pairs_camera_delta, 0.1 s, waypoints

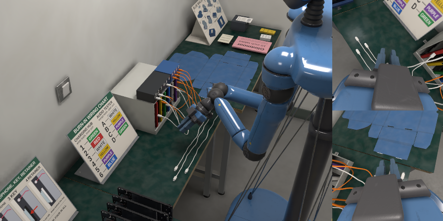R 264 -95 2218, -3 3 100, 100 -3 3, 17. L 75 87 1906, -70 69 18, -37 -57 73, 17. Base. Camera 1395, -1 -79 -62

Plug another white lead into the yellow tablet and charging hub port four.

R: position x=-4 y=+15 z=-1 rotation rx=-0.4 ry=+9.0 rz=+7.0 grip=+1 | L: position x=-12 y=+60 z=-25 rotation rx=+0.0 ry=-13.6 rz=-10.7 | base forward=+0 left=+0 turn_left=+0.0
